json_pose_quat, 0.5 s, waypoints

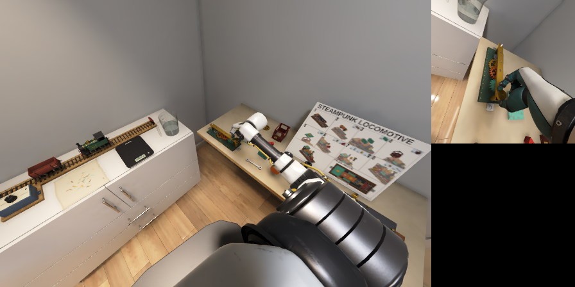R 465 -473 71, 0 0 -100, 98 -18 0, 7, tips 6 31 125, 24 61 125, 7 45 69, -10 42 62, -22 41 56. Base. Head -34 48. Camera 57 -51 677, 55 -38 -75, -57 -82 0
{"arm": {"position": [0.465, -0.473, 0.071], "rotation": [0.000, 0.767, 0.642, 0.000], "gripper": 0.007, "thumb": [0.006, 0.031, 0.125], "index": [0.024, 0.061, 0.125], "middle": [0.007, 0.045, 0.069], "ring": [-0.010, 0.042, 0.062], "little": [-0.022, 0.041, 0.056]}, "base": [0.000, 0.000, 0.000], "head": [-0.601, 0.837]}

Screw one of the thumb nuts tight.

{"arm": {"rotation": [0.000, 0.767, 0.641, 0.000], "gripper": 0.009, "thumb": [0.017, 0.028, 0.124], "index": [0.015, 0.065, 0.125]}}
